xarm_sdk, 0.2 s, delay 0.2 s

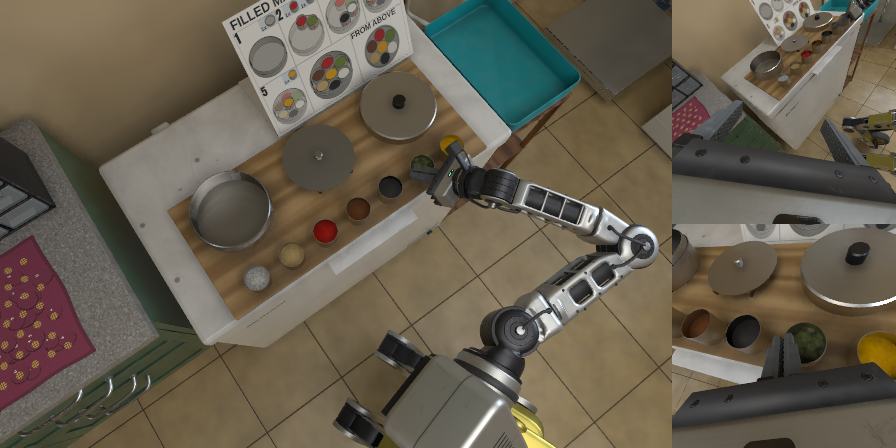R 365 -442 911, 75 0 -67, 0 -100 0, 3. L 352 246 1137, 43 -74 -52, -88 -20 -43, 110. Base. Camera 299 -8 1888, 15 -23 -96, -84 -54 0
right.set_servo_cartesian([364.7, -442.0, 911.3, -179.9, -48.3, -0.1])
right.set_gripper_position(23)
left.set_servo_cartesian([351.6, 246.3, 1136.7, -140.4, -47.2, -108.3])
left.set_gripper_position(850)
base.move(0.0, 0.0, 0.0)

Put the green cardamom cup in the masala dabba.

right.set_servo_cartesian([365.4, -441.4, 926.8, -180.0, -48.3, 0.2])
right.set_gripper_position(0)
base.move(-0.1, 0.0, 0.0)
